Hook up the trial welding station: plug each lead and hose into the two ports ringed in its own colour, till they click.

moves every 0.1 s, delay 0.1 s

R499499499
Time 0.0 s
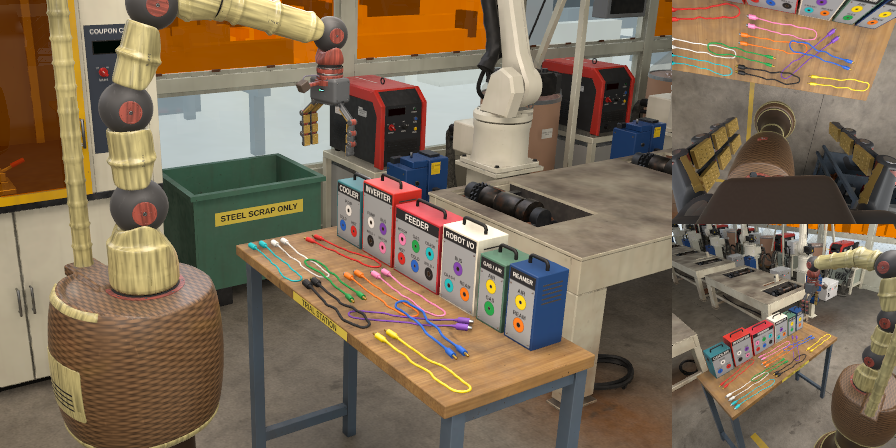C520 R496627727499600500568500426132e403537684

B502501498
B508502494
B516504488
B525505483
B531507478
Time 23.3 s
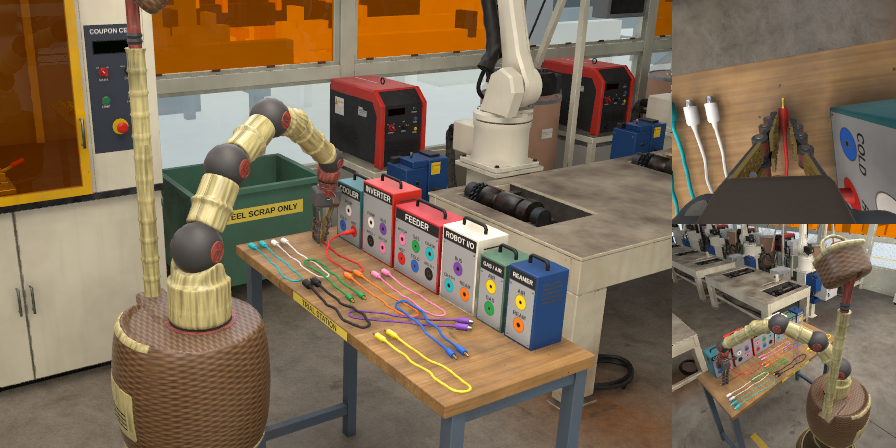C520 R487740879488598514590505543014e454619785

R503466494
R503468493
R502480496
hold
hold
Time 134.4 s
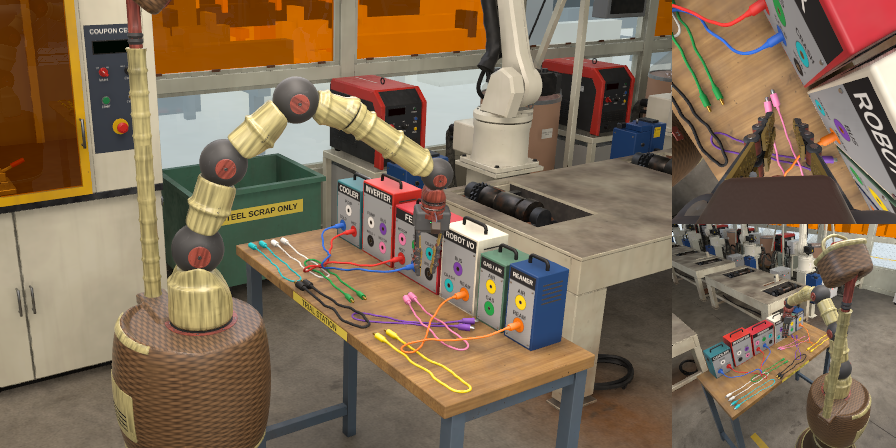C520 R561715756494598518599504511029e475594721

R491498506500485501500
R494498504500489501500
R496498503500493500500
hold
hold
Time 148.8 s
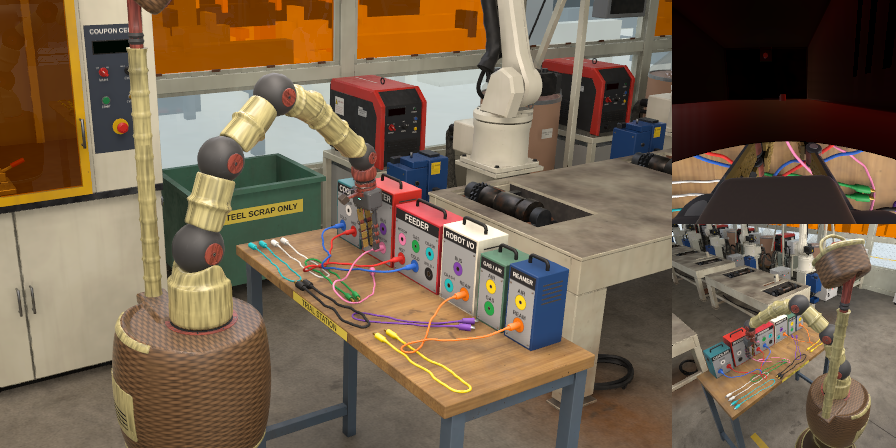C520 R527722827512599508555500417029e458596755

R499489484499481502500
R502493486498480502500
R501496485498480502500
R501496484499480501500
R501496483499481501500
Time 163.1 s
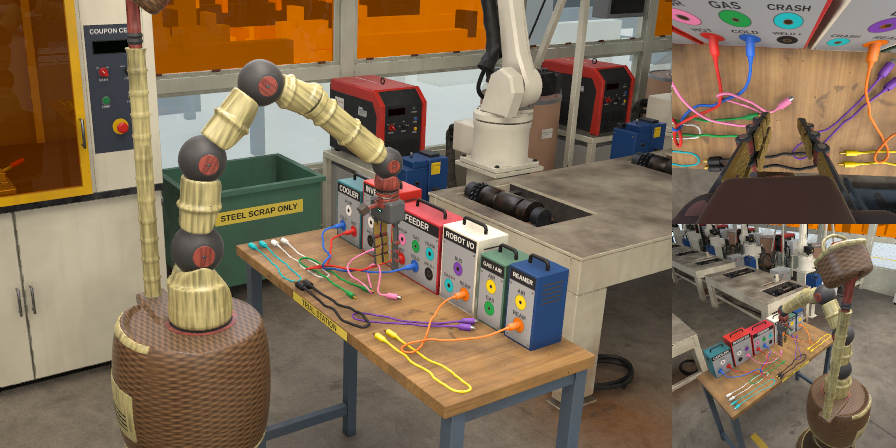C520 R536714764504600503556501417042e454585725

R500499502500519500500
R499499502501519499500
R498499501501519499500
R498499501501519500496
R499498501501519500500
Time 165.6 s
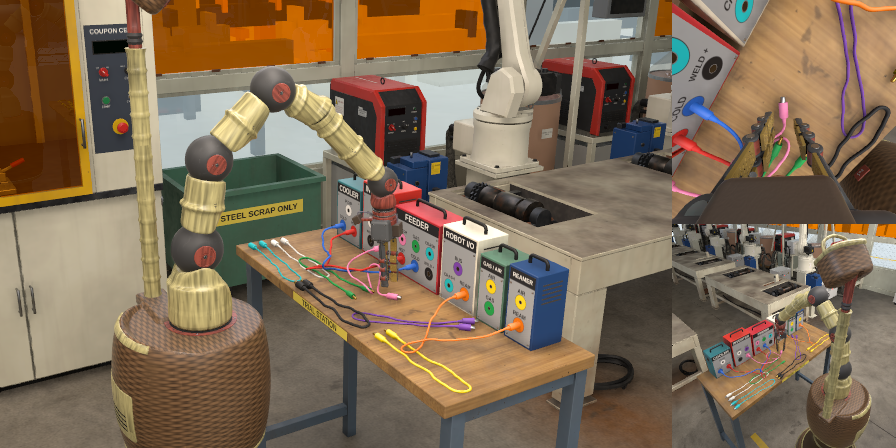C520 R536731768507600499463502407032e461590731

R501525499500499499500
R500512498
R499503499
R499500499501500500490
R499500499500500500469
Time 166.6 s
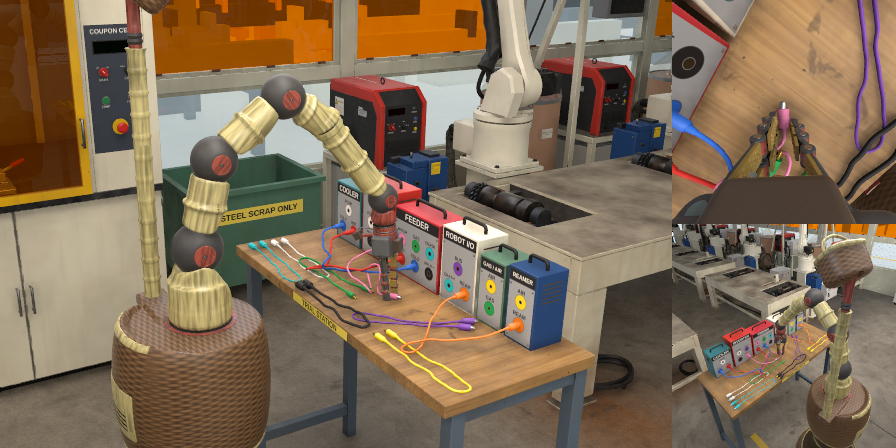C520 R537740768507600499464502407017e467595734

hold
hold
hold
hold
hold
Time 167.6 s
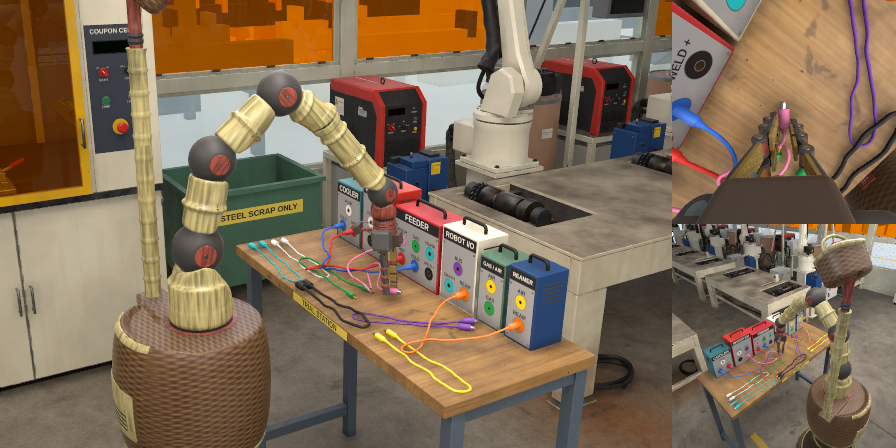C520 R536734767507600499464502407015e464593733

R498480499
hold
hold
hold
hold
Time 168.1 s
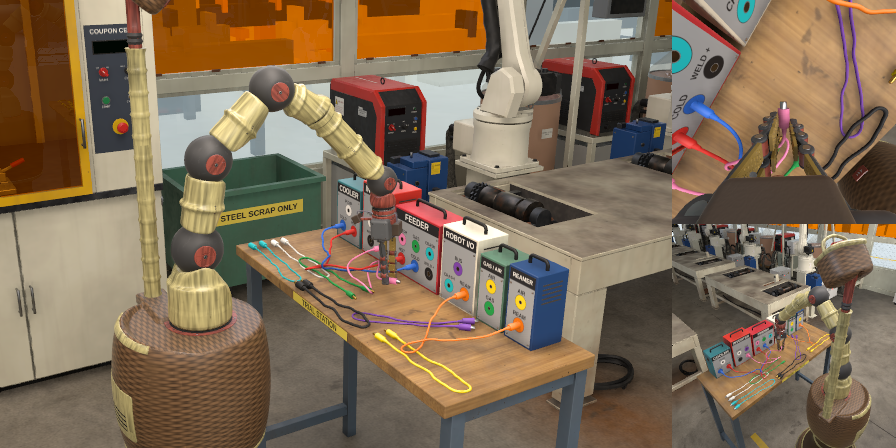C520 R536728767507600499464502407015e460590731

R498495502501498500500
R498493505501495500500
R497490510500491500500
R496487513499488500500
R495484517500484500500
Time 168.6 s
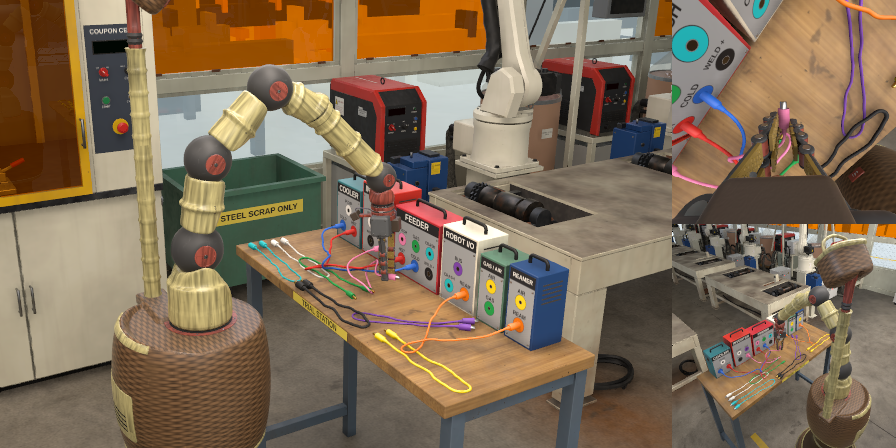C520 R535725771507600500473502404015e459589731

R494482519500481500500
R493482521500480500500
R493482522500480501500
R493483523500480501500
R493484523500481501500
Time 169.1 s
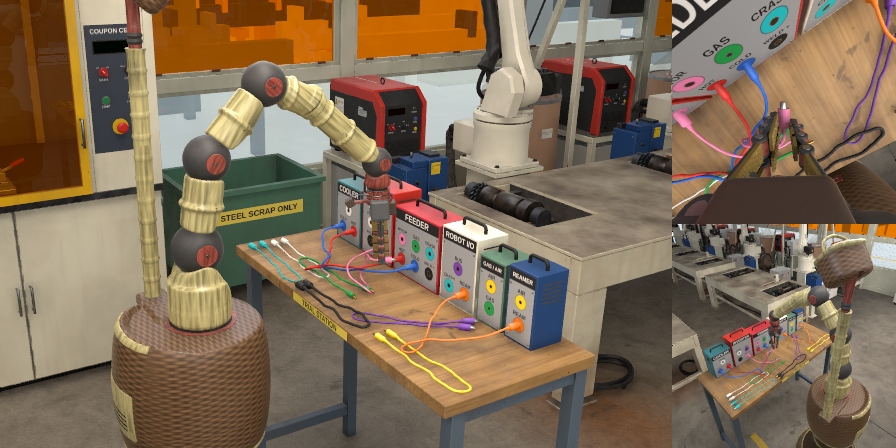C520 R532717781506600501506501400015e456587733

R493484523500481500500
R494485522500481500500
R497488523500481500500
R500494522500483500500
R506498521500486500500
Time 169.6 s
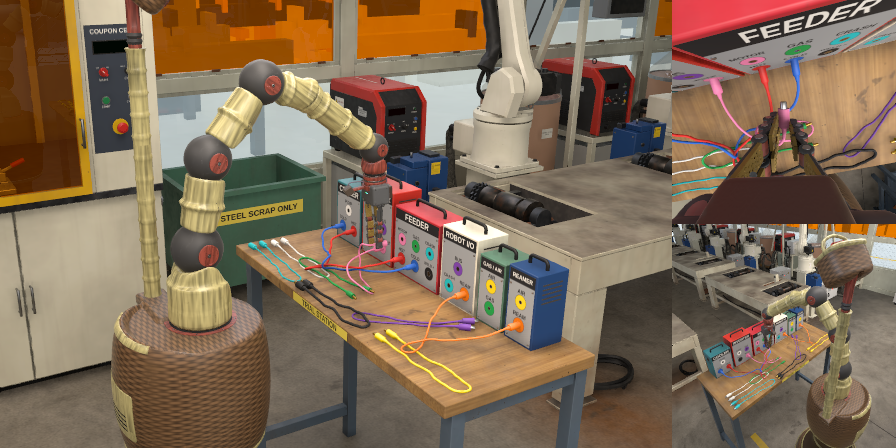C520 R530711794506600503539500408015e454587736

R509501519500489500500
R512504516500493500500
R513506513500496500500
R512505508501498500500
R509502505
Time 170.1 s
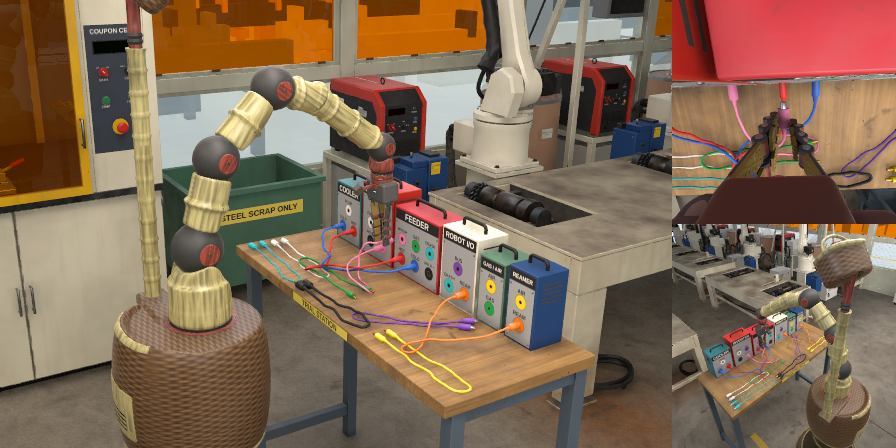C520 R535713803505600502552500415015e460591743

R506499502
R503498501
R501498500
hold
hold
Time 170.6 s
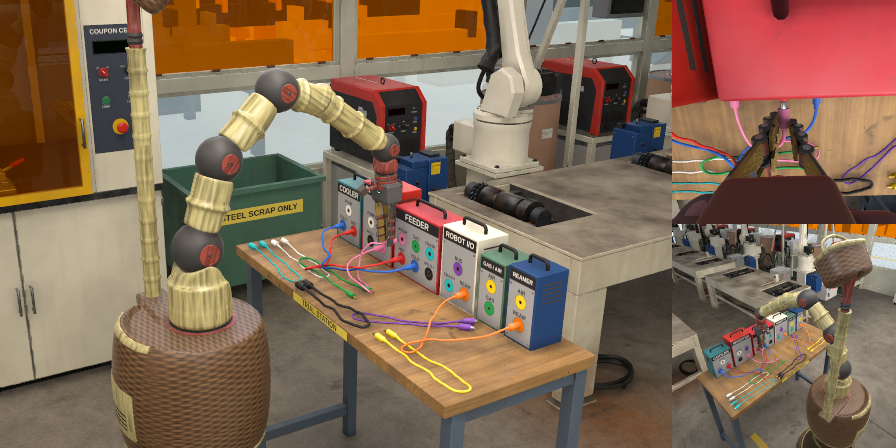C520 R538714805505600503552500415015e462593744

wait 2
R503498501500499500500
R507498503
R508498503
R507498503
R506497503
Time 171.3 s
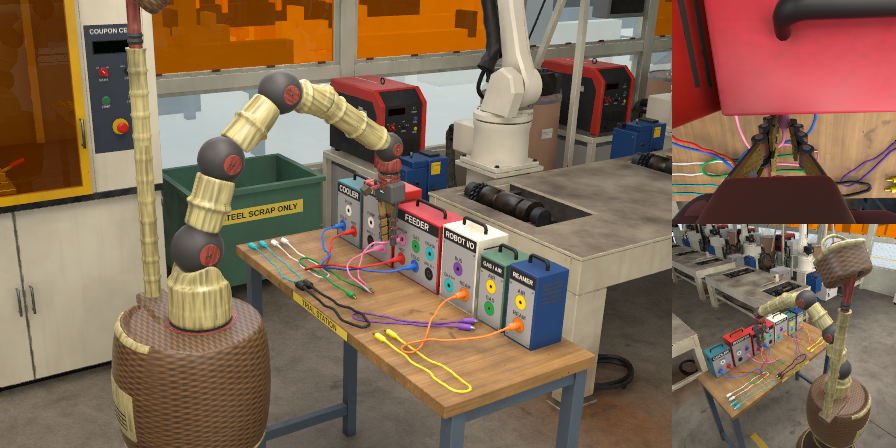C520 R540714806505600503553500415015e464594746

R506497503
hold
hold
hold
hold
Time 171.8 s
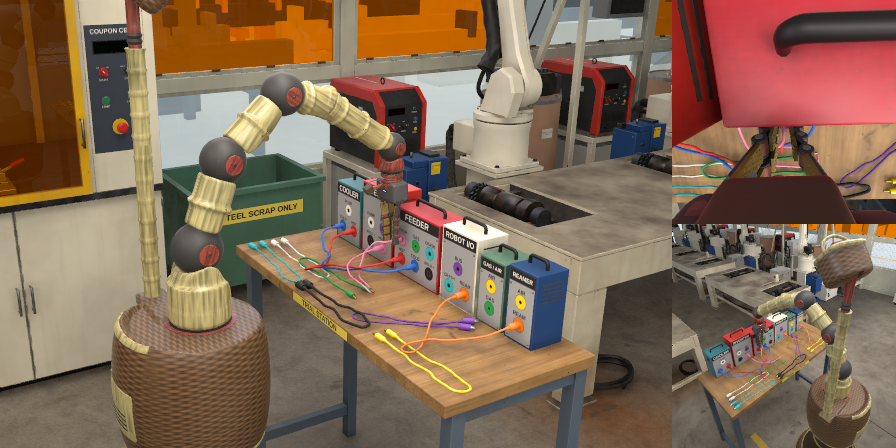C520 R542714807504600503553500415015e466596747

R506496503501500498500
R510495506502500498500
R513493508502500497500
R515492509503500496500
R513491508
R514490509
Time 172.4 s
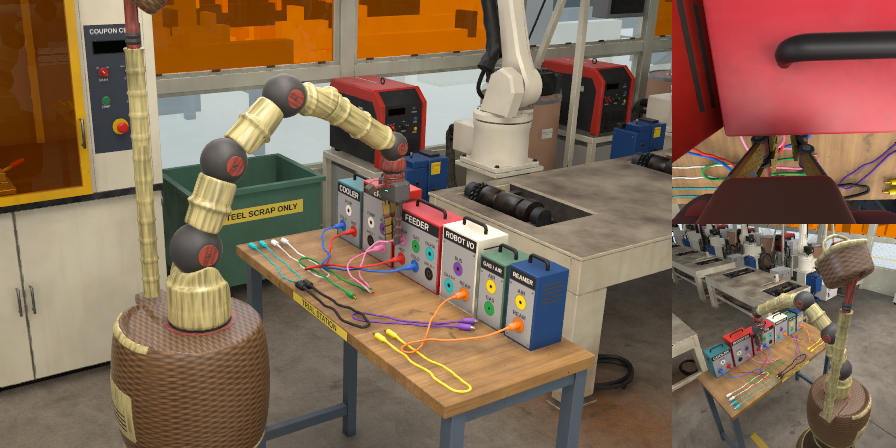C520 R543714808504600502553500415015e467597748

hold
hold
hold
R505495502502500497500
R497499497501500498514
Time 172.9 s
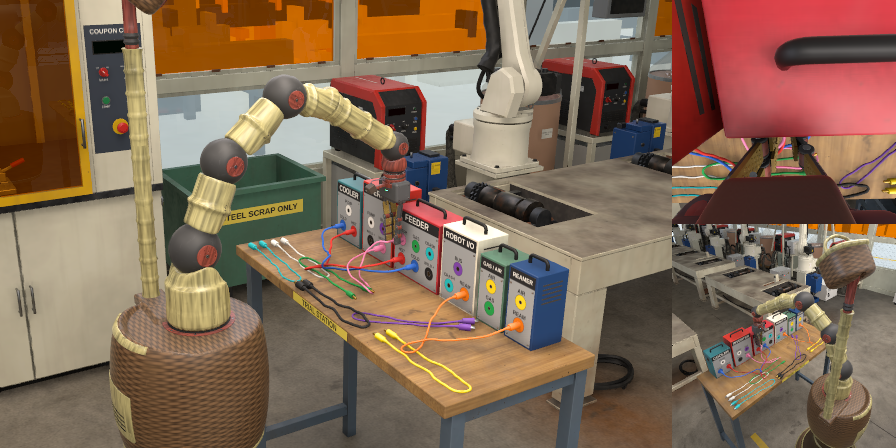C520 R543714808503600502553500415015e468598749

R495499496501500499500
R495499496
hold
hold
hold
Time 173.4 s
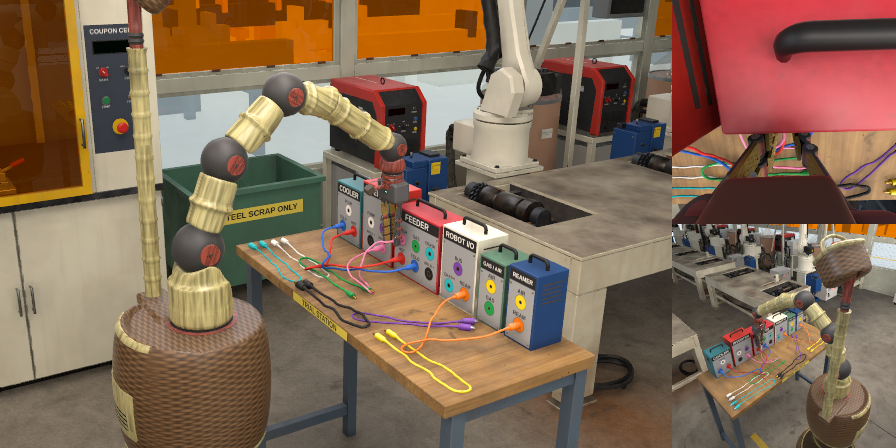C520 R542714807504600502553500415026e466596747

hold
R500499498
hold
hold
hold
R492477495500498500500
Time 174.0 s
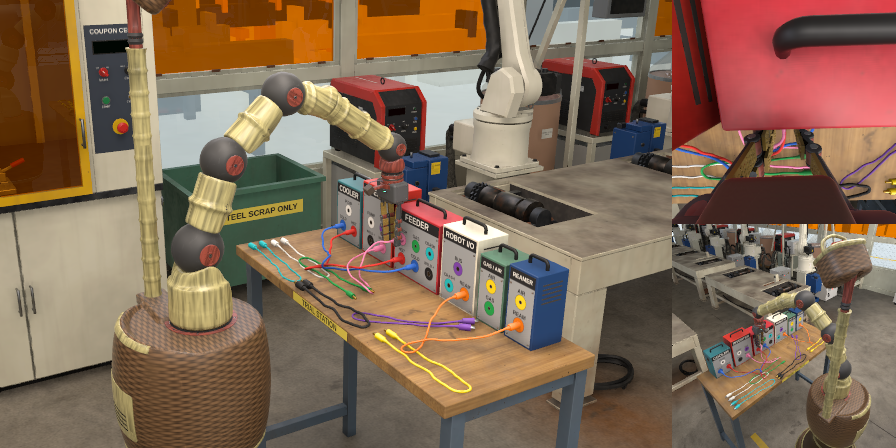C520 R542714807504600503553500415029e466596747

R485459491500495500500
R479461487501489499500
R474482485501483499500
R475497486501480500500
R477503488501480500500
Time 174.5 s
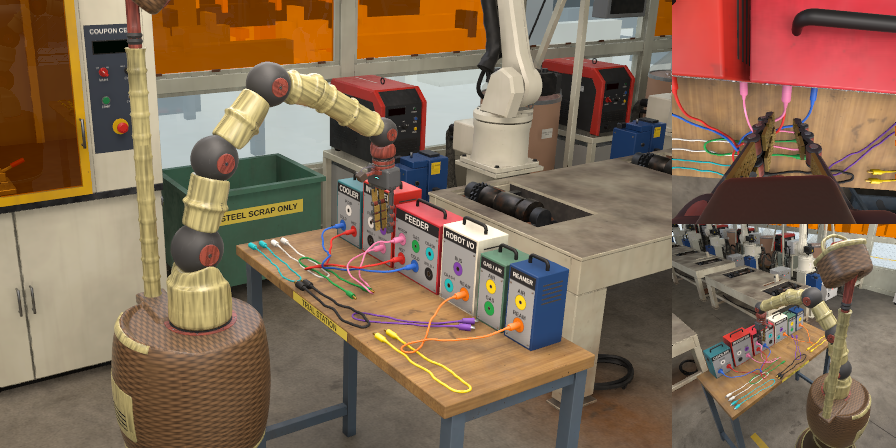C520 R534702803505600504565500424029e456588740

R477505488501480500500
R476504487502480500503
R475503487502480500500
R475504486502480500500
R476505487502480500500
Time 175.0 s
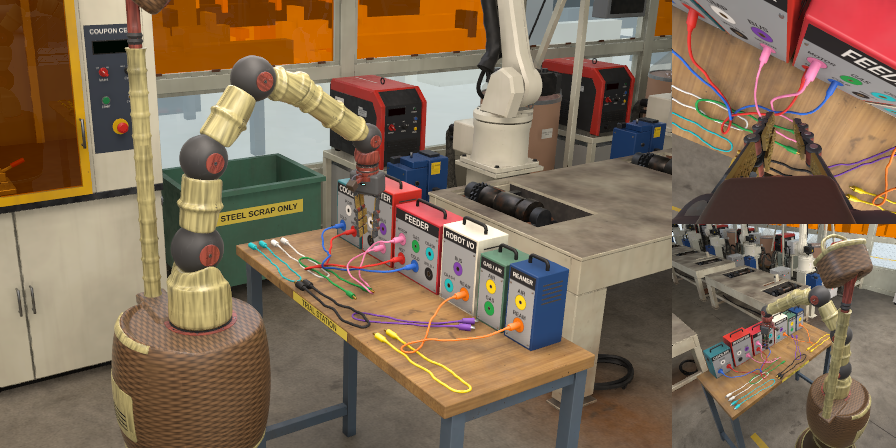C520 R522705797503600509587501451029e448584733

R476505487501480500500
R476505487501480500500
R476504488502480501500
R476504487502480501500
R476505487502480501500
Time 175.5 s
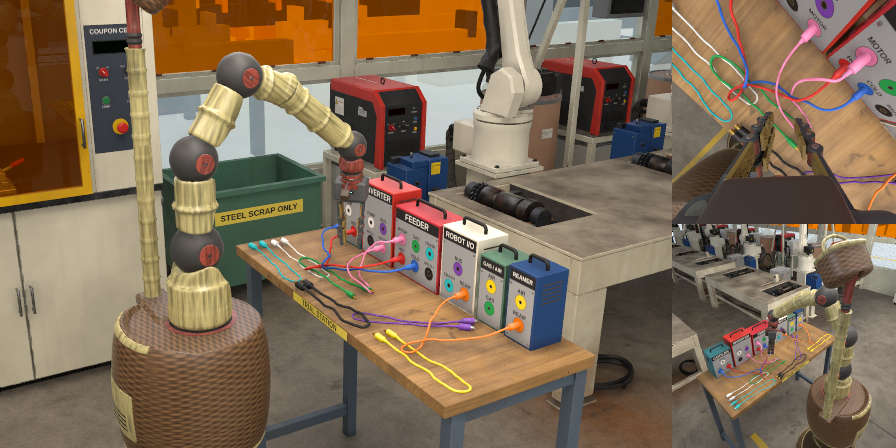C520 R510708791500599512599502485032e441581728

R476505487501480501500
R476505487501480501500
R476504487501480501500
R475505487502480501500
R476504487502480501500
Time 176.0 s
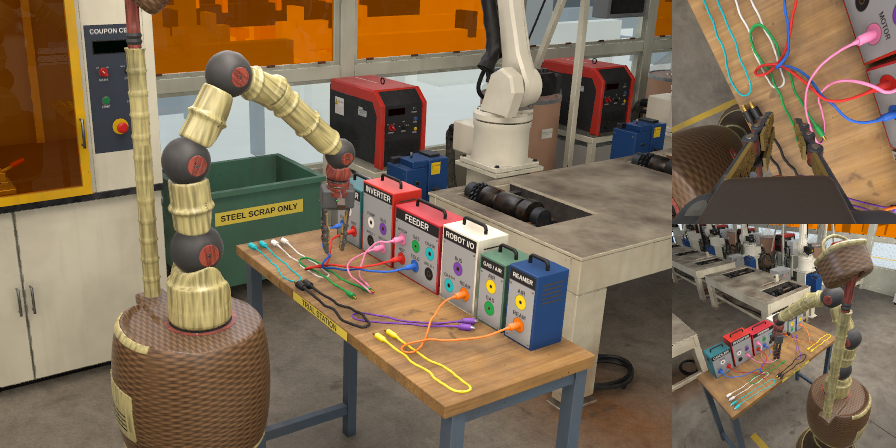C520 R498711785494599514598503521032e436580723

R476504487501480502500
R478504488501482502500
R482504490501484501500
R487502492500489501500
R492500495500493501500
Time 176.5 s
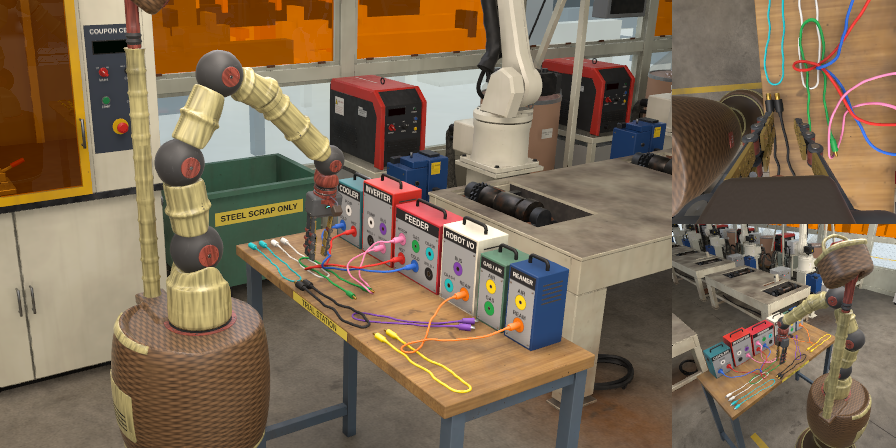C520 R486714780487598513585504552032e431580720

R496499498
hold
Re504495503
hold
hold
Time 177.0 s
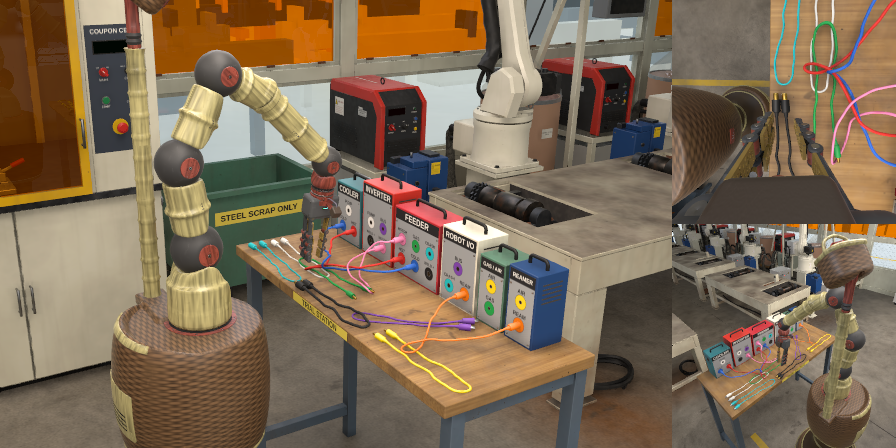C520 R484714779486598512582505557032e431579720

hold
R502511496498499498479
R503524494495498496500
R504531493494498496500
R504530493494498496500
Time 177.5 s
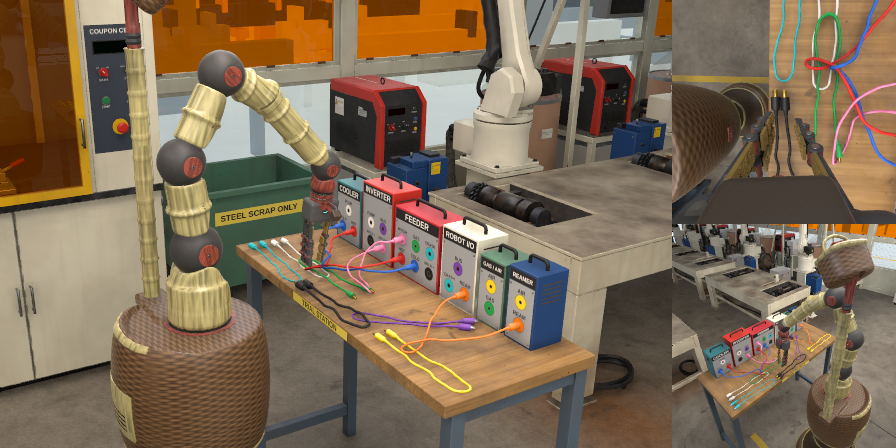C520 R485719778488599509581505558032e434580722

R504530493494498495500
R504528493494498495500
R502517495
hold
hold
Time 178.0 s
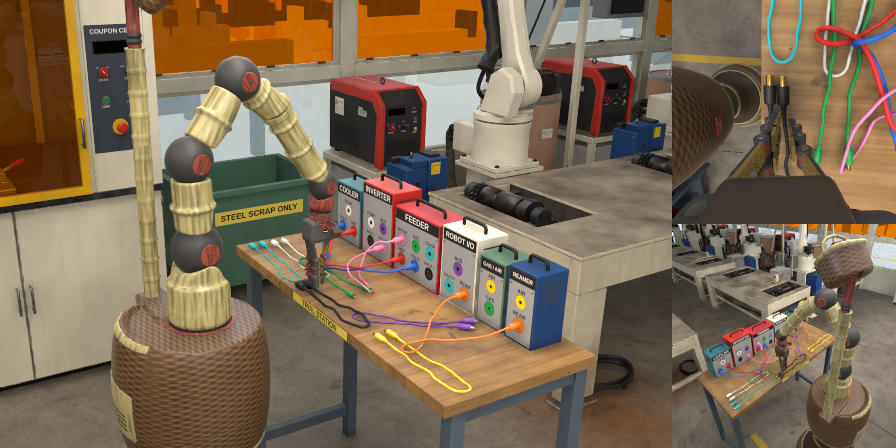C520 R487734776494600499580505560011e441584730

hold
R500504499
R501510499
R500513499
R501511500
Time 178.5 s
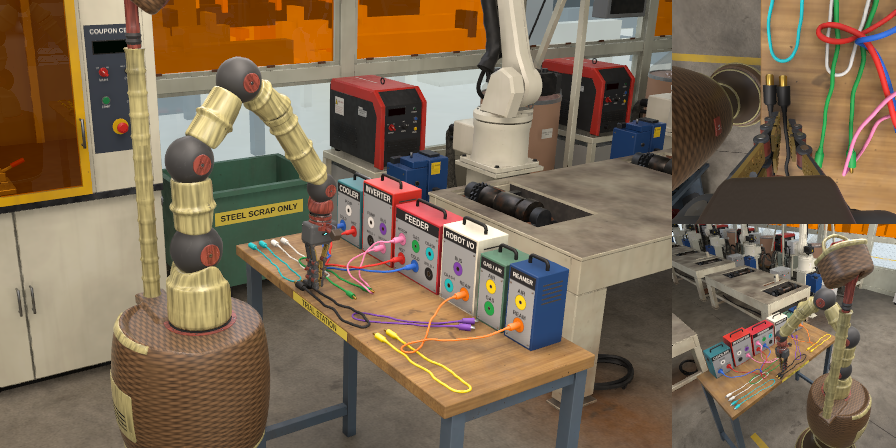C520 R487737775495600499580505560011e443586732

R503506502
R508501505
R510498506
R510497506500500499510
R506494504
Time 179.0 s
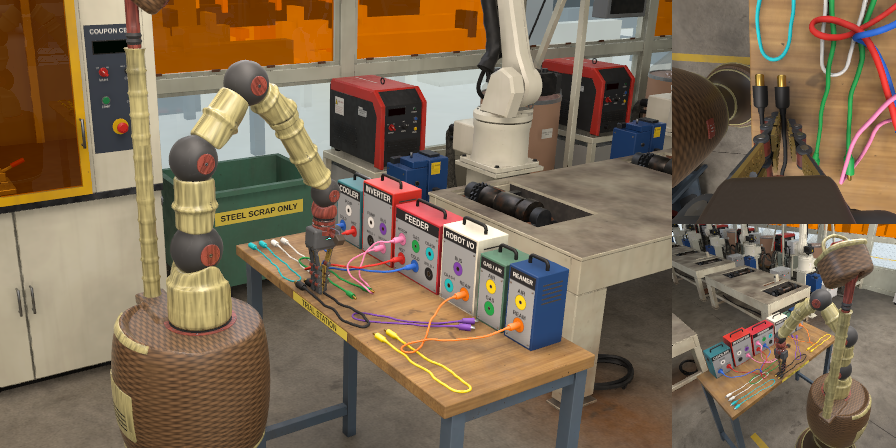C520 R490739777495600499580505560011e446587734

R502489502501500500519
R498486502503500502500
R495486505505500504500
R492489510508501506500
R490491513510501508500
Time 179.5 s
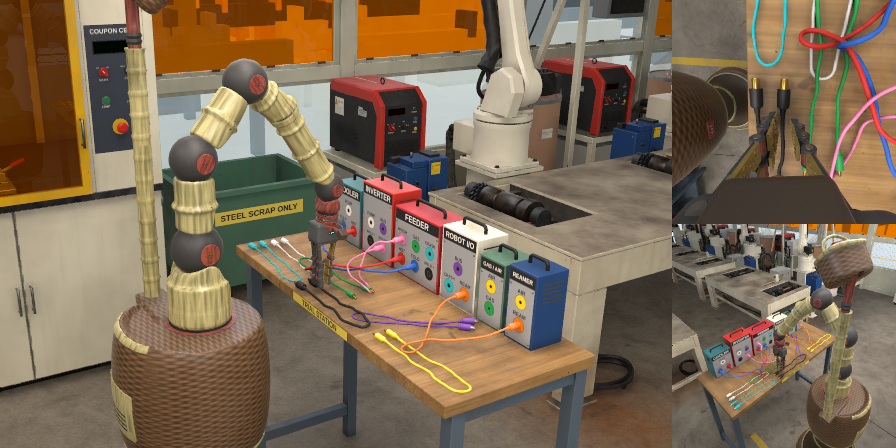C520 R490735780493600502580505560024e444586733

R493494509508500506500
hold
hold
hold
hold
R497506500500505500500
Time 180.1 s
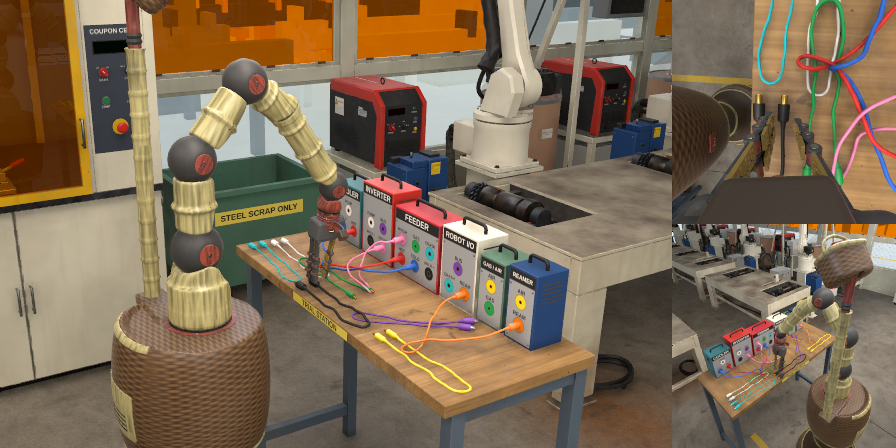C520 R488733784485598512580505560030e445586731

R496513501500510500500e508503508
R495516501500508500500
R497514501
R498509499
R499502499
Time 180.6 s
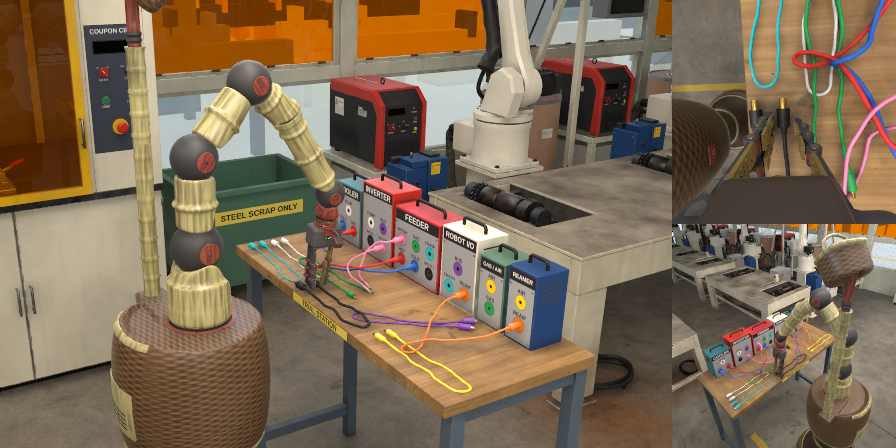C520 R486739785486598513585505553030e447587734

R499501499501500500470
hold
hold
hold
R500501499
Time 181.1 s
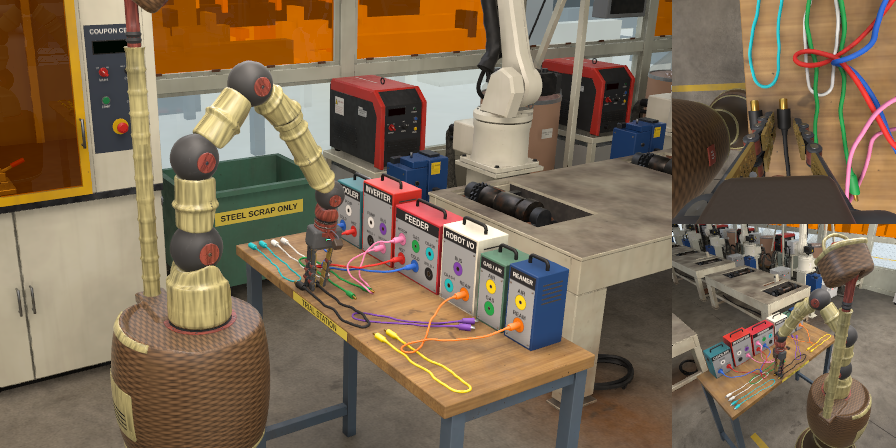C520 R486739785486598513585505552029e448588735

hold
hold
hold
hold
hold
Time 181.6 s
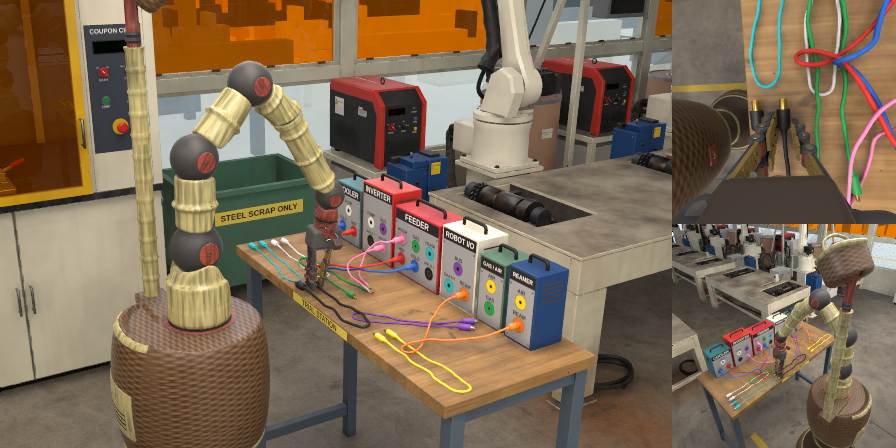C520 R486739785486598512585506552020e448588735

hold
hold
R502494499
R504483498
R504472495
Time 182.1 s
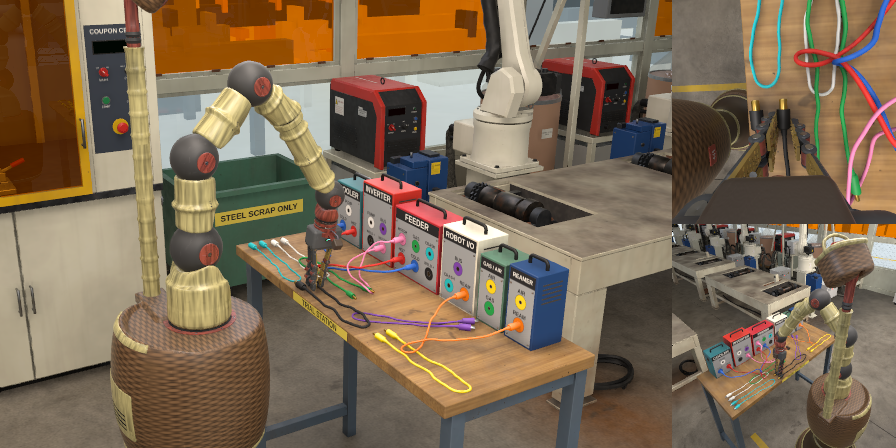C520 R486739785486598513585505552020e448588734

R503467494
R502474495
R501486497
hold
hold
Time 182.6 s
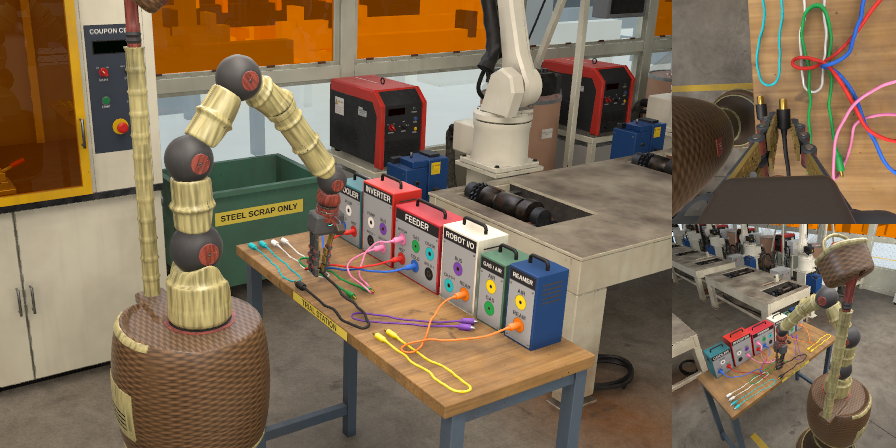C520 R488727783486598513585505553020e442583728

hold
R503495498500503499500
R506492497500506499500
R510489496500509500500
R513487495500512500500
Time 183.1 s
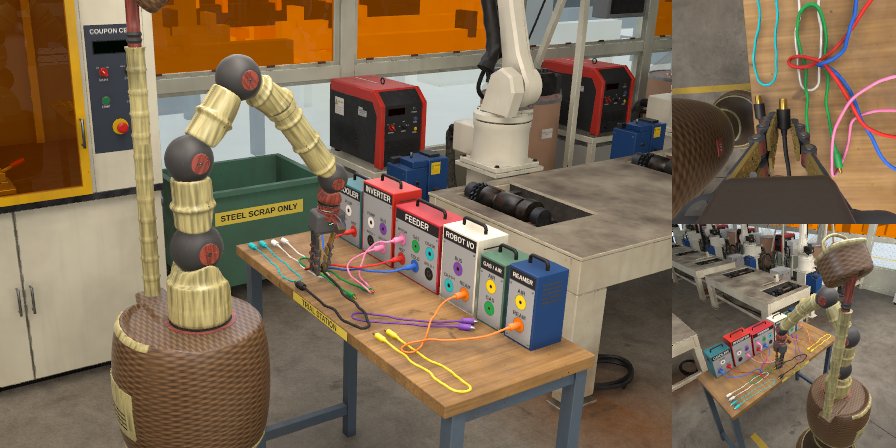C520 R489726783487598514587504549020e441583728

R518484494500515500500
R521481493500518499500
R522480493500519499500
R523481493500519499500
R523483493500519499500
